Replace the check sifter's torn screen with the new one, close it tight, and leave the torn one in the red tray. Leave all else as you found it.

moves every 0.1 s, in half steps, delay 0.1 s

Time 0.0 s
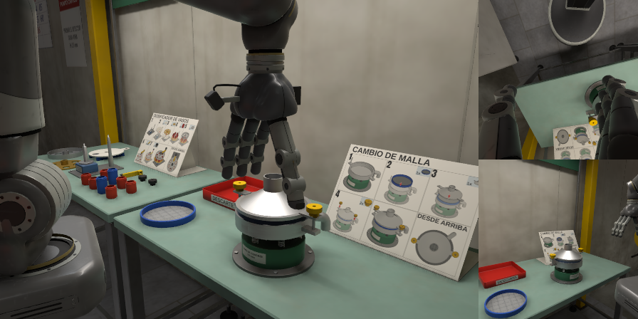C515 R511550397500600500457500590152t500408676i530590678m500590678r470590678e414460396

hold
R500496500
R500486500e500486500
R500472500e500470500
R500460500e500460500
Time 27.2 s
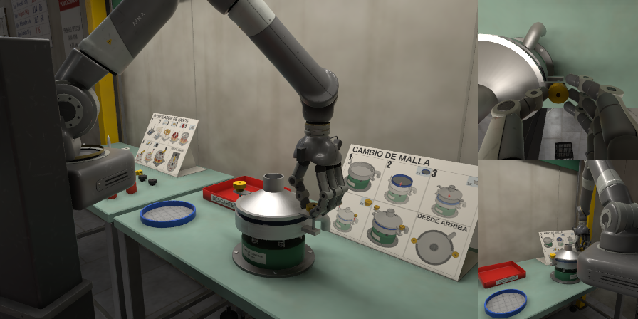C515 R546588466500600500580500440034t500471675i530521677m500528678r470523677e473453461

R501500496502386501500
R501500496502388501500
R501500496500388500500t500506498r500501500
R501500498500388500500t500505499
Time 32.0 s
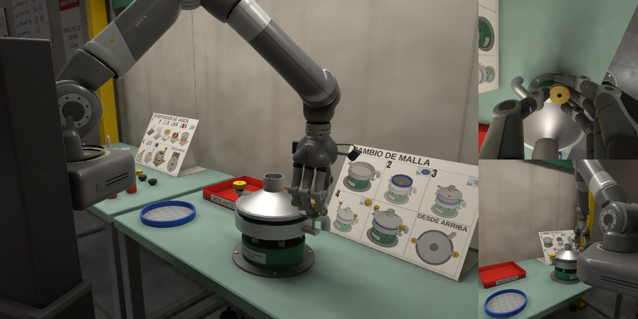C515 R547588466500600500459500409033t500473675i530517675m500529678r470518675e472455476

R497498495500382500500t500503500m500493499
R499498496502382501500t500503499i500504501r500504501
R499500496502382501500m500494499e506490447
R499500496500382500500t500504499
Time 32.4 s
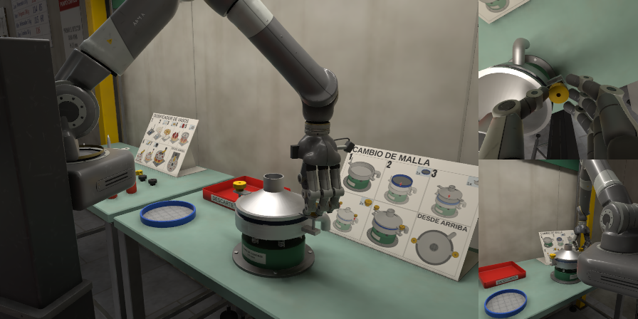C515 R546588466500600500546500411034t500471676i530523677m500528678r470523677e473453465

R501500498500382500500t500505498
R501500498500382500500t500508498i500499500m500494498r500499500
R501500498500384500500t500509498
R501500498500388500500i500498500m500493498r500498500
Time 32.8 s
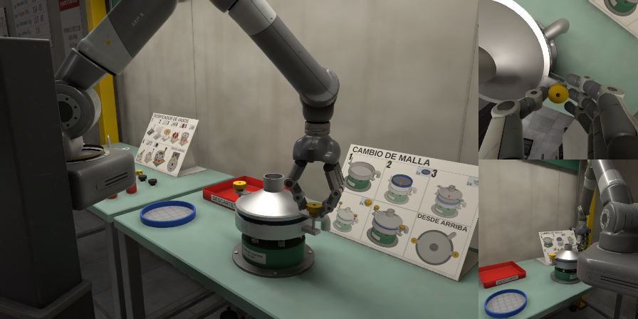C515 R546588466500600500598500480034t500471676i530523677m500528678r470524677e474452457

R501500496500388500500
R503500499502388501500t500506498i500500499r500500499e507502452
R503500499502388501500t500505499i500501500m500494499r500501500
R503500499500388500500t500503499i500502500m500495499r500502500
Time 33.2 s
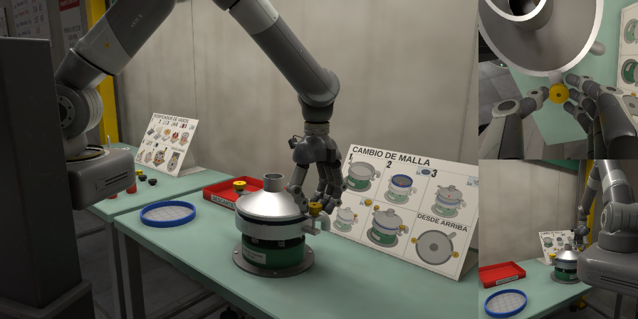C515 R546588465500600500579500561033t500472676i530522677m500528678r470522677e475453448

R503500499500388500500m500494499
R502500501500388500500t500504499
R501500498500388500500t500502499m500497499
R501500498500388500500t500501500i500499500m500501500r500499500
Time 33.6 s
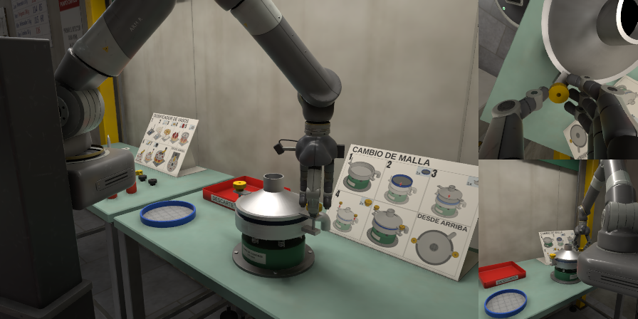C515 R546588465500600500495500600034t500471676i530523677m500529679r470524677e476454441

R500500500500438500500t500498500i500501500m500502500r500501500
R500500500500532500500t500497500i500503500m500503500r500503500
R499500502500592500500t500495500i500505500m500503500r500505500e497496524
R499500502500610500500t500494500i500508500m500505499r500507500
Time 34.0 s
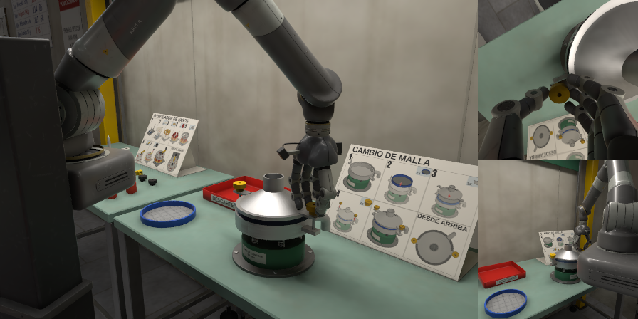C515 R546588465500600500491500600039t500470676i530525677m500531679r470525677e476454441

R500500500500612500500i500508501m500503499r500507501
R500498500500612500500
R499500502500612500500r500503501
R500500500500610500500t500499500m500499500
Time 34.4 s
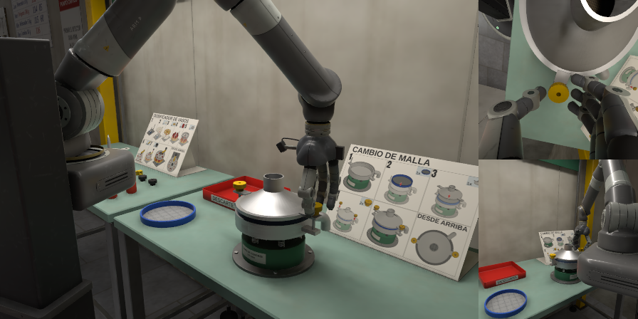C515 R547588465500600500570500572047t500465676i530533678m500535678r470533678e475453449

R500500500500610500500i500501500r500501500
R500500500500610500500
R498500499500610500500e496498532
R500500500500612500500
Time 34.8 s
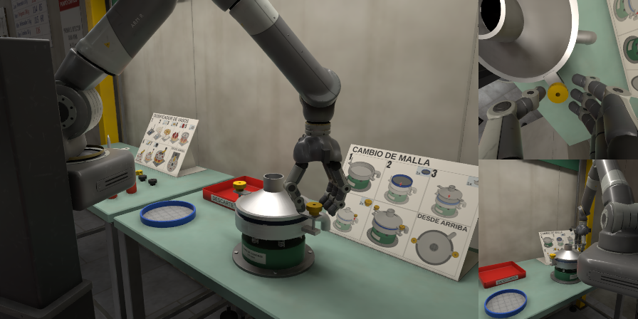C515 R547588465500600500600500494047t500464676i530534678m500534678r470534678e474452457

R500500500500614500500
R499500502498616499500
R498500499498616499500
R498500499500616500500e495506536
